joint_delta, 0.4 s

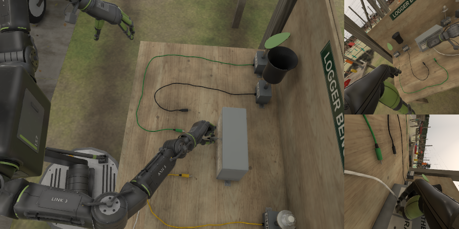R joints 88 17 -110 68 47 -17 -6, 694 -7 63, 75 -10 -65, 16 99 3, 3, tips 15 32 124, 16 56 125, 6 43 74, -10 40 66, -21 39 60. L joints 3 121 33 125 109 -72 49, 361 272 345, 0 0 -100, -100 0 0, 96, tips 15 12 123, 21 -106 124, 4 -106 125, -13 -107 122, -28 -104 102. Torso joints 418. Base. Camera 498 -407 1074, 4 45 -89, 100 -8 1

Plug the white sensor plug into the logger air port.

R508496485488522514491497t504532487i506472484m500500495r500500495l501501496 B500500500
